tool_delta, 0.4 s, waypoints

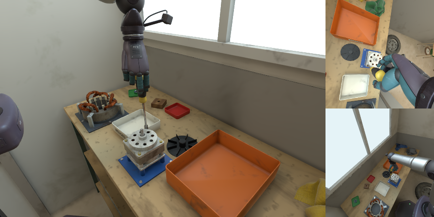R -85 234 562, -16 88 45, 18 47 -86, 43, tips 15 18 124, 24 76 125, 6 76 125, -10 40 66, -21 39 59. Base. Camera 1360, -3 51 86, 100 5 0

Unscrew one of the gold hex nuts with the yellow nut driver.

R498501503507562617501t500500500m500500500r500500500l500500499 B500500500
